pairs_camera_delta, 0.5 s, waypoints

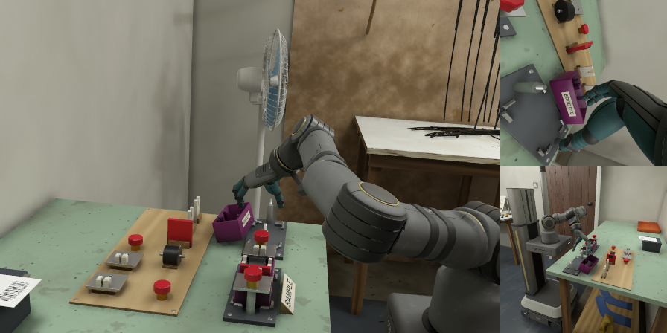R 22 77 1104, 7 68 73, -99 -4 13, 71, tips 12 -3 105, 18 81 105, 3 81 105. Base. Camera 485, 6 -95 -30

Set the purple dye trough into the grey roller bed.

position x=-74 y=-5 z=-6 rotation rx=-1.7 ry=+7.9 rz=-8.0 grip=+1 thumb thumb_x=+0 thumb_y=+0 thumb_z=+0 index index_x=+0 index_y=+0 index_z=+0 middle middle_x=+0 middle_y=+0 middle_z=+0 | base forward=+0 left=+0 turn_left=+0.0
